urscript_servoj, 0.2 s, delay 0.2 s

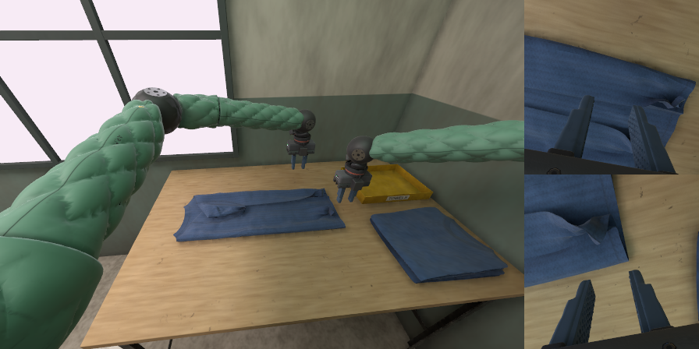R joints 112 46 -124 113 97 -68 47, 718 -229 142, 0 0 -100, 23 -97 0, 35. L joints 100 16 -108 78 102 -77 73, 885 -53 167, 0 0 -100, 23 -97 0, 35. Torso joints 658. Base. Head 8 35. Camera 153 9 633, 81 11 -58, 14 -99 0
servoj([1.9581, 0.8114, -2.1620, 1.9693, 1.7003, -1.1918, 0.8219]) # right
rq_move(174) # right
servoj([1.7399, 0.2716, -1.8774, 1.3644, 1.7812, -1.3512, 1.2814]) # left
rq_move(173) # left
set_torso([0.658])
set_base([0.000, 0.000, 0.0000])
set_head([0.1377, 0.6105])

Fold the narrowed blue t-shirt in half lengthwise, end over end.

servoj([1.9316, 0.8055, -2.1823, 1.9708, 1.6684, -1.1579, 0.8357]) # right
servoj([1.6863, 0.1673, -1.8693, 1.2437, 1.7631, -1.3397, 1.2745]) # left
